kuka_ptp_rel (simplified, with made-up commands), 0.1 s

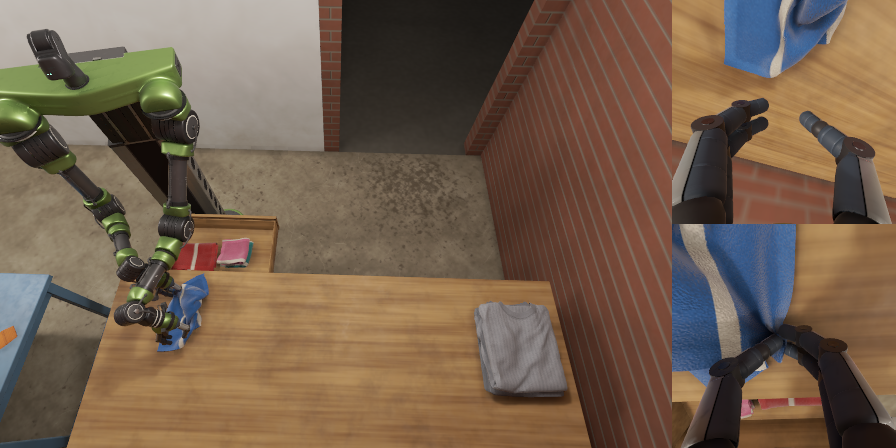R joints -23 0 104 30 -76 122, 475 -10 806, 11 -2 -99, -20 -98 0, 0, tips 0 -10 145, 12 3 147, -12 5 147. L joints -23 39 65 -40 -107 -69, 695 48 916, 25 -4 -97, -8 100 -6, 34, tips 0 26 146, 12 -25 146, -12 -25 147. Torso joints 614. Base. Camera 1040 579 2293, -45 10 -89, 20 98 0

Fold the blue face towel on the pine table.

R: PTP_REL {A1 -0.26, A2 -0.72, A3 0.80, A4 -0.19, A5 -0.01, A6 -0.31}
L: PTP_REL {A1 -0.78, A2 0.09, A3 -0.95, A4 0.07, A5 0.35, A6 -0.09}
L: GRIP(34.3)
